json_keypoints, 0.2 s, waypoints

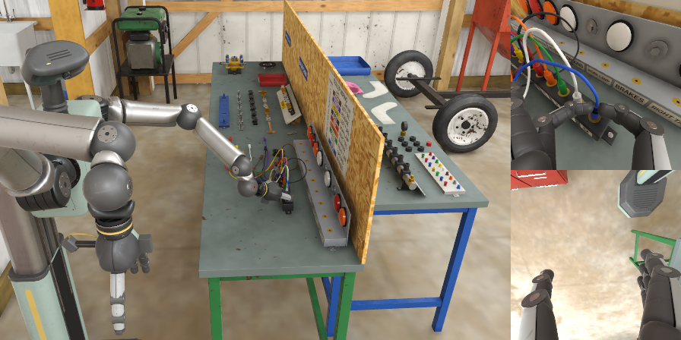R 338 -593 434, 0 0 -100, 0 100 0, 126, tips 0 -75 145, 23 74 147, 0 74 147, -23 74 147. L 766 312 65, 73 50 -47, 57 -82 2, 5, tips 0 12 127, 23 -102 129, 0 -11 130, -23 -103 129. Base. Camera 537 -1236 1057, 5 87 -49, 100 -6 0
{"right": {"points": [338.4, -593.8, 554.5, 338.3, -666.5, 434.3, 338.3, -520.4, 434.7], "thumb": [0.0, -75.3, 145.1], "index": [23.0, 73.6, 146.7], "middle": [0.0, 73.6, 146.7], "ring": [-23.0, 73.6, 146.7]}, "left": {"points": [678.0, 252.1, 120.9, 772.9, 301.5, 65.1, 758.6, 322.1, 64.7], "thumb": [0.0, 11.8, 127.4], "index": [23.0, -102.1, 129.4], "middle": [0.0, -11.0, 130.4], "ring": [-23.0, -102.9, 129.0]}, "base": [0.0, 0.0, 0.000]}

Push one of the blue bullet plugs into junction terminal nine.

{"right": {"points": [340.2, -592.8, 554.7, 340.0, -665.5, 434.5, 340.0, -519.4, 434.8]}, "left": {"points": [676.2, 254.2, 112.3, 770.9, 302.7, 55.3, 755.7, 324.8, 55.1], "thumb": [0.0, 13.8, 130.4], "index": [23.0, -101.8, 129.5], "middle": [0.0, -11.3, 130.6], "ring": [-23.0, -102.9, 128.7]}}
